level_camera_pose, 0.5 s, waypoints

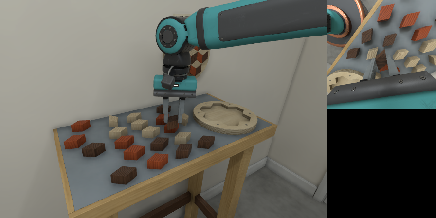R 33 264 487, -1 100 -1, -100 -1 2, 29. Camera 342, 1 44 90, 100 -2 0
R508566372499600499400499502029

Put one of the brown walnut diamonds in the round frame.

R556566403500600500407500463023
